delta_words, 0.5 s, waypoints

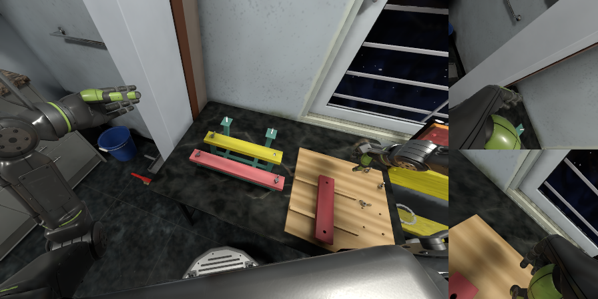R 499 540 351, 0 100 -1, 25 1 97, 18, tips 15 24 124, 15 70 126, 6 43 74, -10 40 66, -21 39 60. L -218 231 353, 87 11 49, 49 -40 -78, 96, tips 15 12 123, 21 -106 124, 4 -106 125, -13 -107 122, -28 -104 102. Base. Head -8 52. Camera 664, 0 79 61, 100 0 0

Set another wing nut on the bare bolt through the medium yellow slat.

R right 143 down 63 away 19 ccw 1 close 1t500500500i500500500m500500500r500500500l500500500 L right 0 tipaway 0 B500500500
